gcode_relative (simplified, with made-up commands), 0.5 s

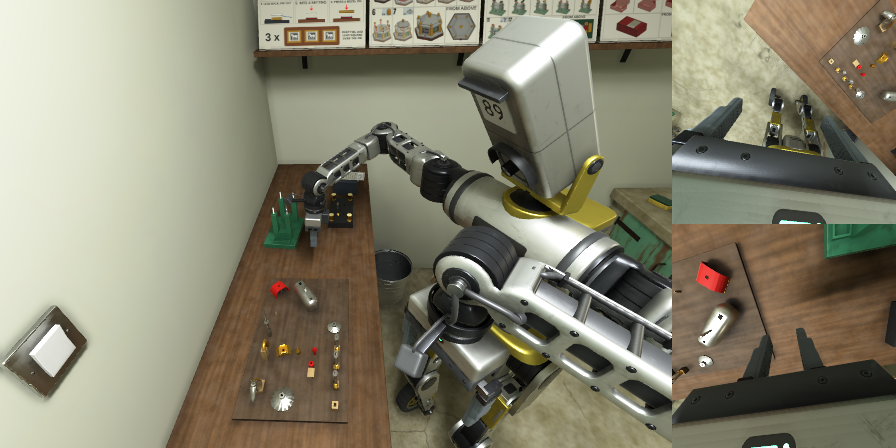R 300 -474 138, 6 -3 -100, -51 -86 -1, 34. L 379 140 378, 0 0 -100, 0 -100 0, 110. Base. Camera 596 275 809, -36 -71 -61, -88 47 -3

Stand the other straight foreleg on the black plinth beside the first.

T1 G91 G1 X55.7 Y101.7 Z-2.4 A-1.0 B-1.2 C-0.1 S34.5
